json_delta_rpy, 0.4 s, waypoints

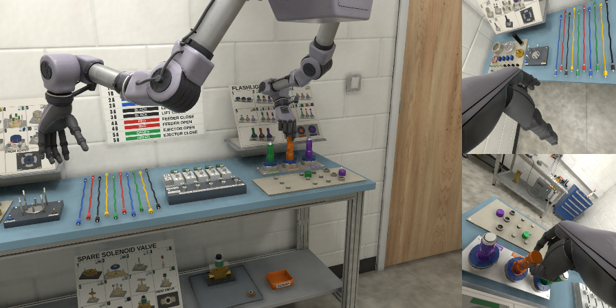R 350 -465 1007, 0 0 -100, -75 66 0, 14, tips 15 26 124, 22 66 125, 5 44 73, -11 40 65, -27 38 59. L 492 451 1141, -37 -5 -93, -93 -7 37, 96, tips 15 12 123, 26 -105 124, 5 -106 125, -16 -106 122, -40 -102 103. Base. Camera -441 945 1402, 60 -75 -28, -79 -61 -3

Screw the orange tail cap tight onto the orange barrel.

{"right": {"position": {"x": 1.5, "y": -3.5, "z": -0.3}, "rotation": {"roll": -0.2, "pitch": -0.4, "yaw": -43.3}, "grip": 0.00, "thumb": {"thumb_x": 1.1, "thumb_y": 10.2, "thumb_z": -2.7}, "index": {"index_x": -1.0, "index_y": -10.3, "index_z": -2.1}, "middle": {"middle_x": 0.0, "middle_y": 0.0, "middle_z": -4.2}, "ring": {"ring_x": 0.0, "ring_y": 0.0, "ring_z": -4.6}, "little": {"little_x": 0.0, "little_y": 0.0, "little_z": -3.0}}, "left": {"position": {"x": -0.1, "y": -0.3, "z": -0.1}}, "base": {"forward": 0.0, "left": 0.1, "turn_left": 0.0}}
